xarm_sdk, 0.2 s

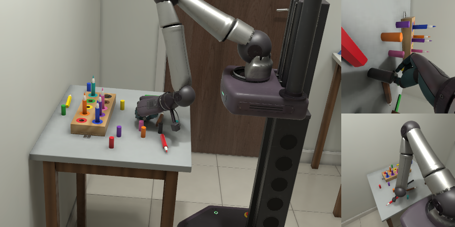R 424 -28 17, 12 -71 -69, 99 17 0, 5, tips 15 33 124, 15 62 125, 6 43 74, -10 40 66, -21 39 60. Base. Camera 344 1515 790, -1 -90 -44, -100 -3 8
arm.set_servo_cartesian([424.0, -27.9, 17.0, 179.8, 46.0, 99.5])
arm.set_gripper_position(41)
arm.move_thumb(14.9, 32.7, 124.4)
arm.move_index(15.4, 61.7, 125.4)
arm.move_middle(6.2, 43.2, 74.2)
arm.move_ring(-10.1, 40.2, 65.9)
arm.move_little(-21.2, 38.8, 59.6)
base.move(0.0, 0.0, 0.0)

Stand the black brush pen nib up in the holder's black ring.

arm.set_servo_cartesian([423.5, -28.4, 11.9, 179.7, 46.0, 99.4])
arm.set_gripper_position(2)
arm.move_thumb(14.8, 36.1, 124.4)
arm.move_index(15.9, 56.6, 125.5)
arm.move_middle(6.6, 43.3, 73.8)
arm.move_ring(-10.1, 40.4, 65.3)
arm.move_little(-20.9, 38.8, 59.7)
base.move(-0.1, 0.0, 0.0)
